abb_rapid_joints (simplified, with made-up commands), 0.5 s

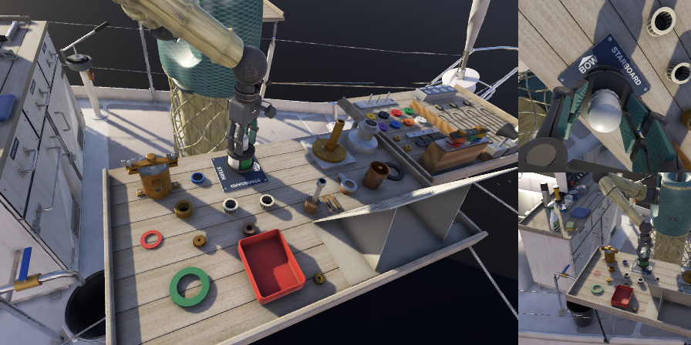R joints 136 38 40 125 -67 -59 36, 591 -164 123, 0 0 -100, 47 -88 0, 56. Torso joints 617. Base. Camera 1131 -471 629, -57 41 -71, 48 87 12
MoveAbsJ [136.5,38.3,40.3,125.2,-67.4,-58.9,36.3], v10, fine, tool0;
g_MoveTo 55.9;
Set_torso [617.0];
Set_base [0.0,0.0,0.0];

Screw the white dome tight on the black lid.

MoveAbsJ [131.2,42.4,47.3,125.1,-71.2,-64.8,-22.2], v60, fine, tool0;
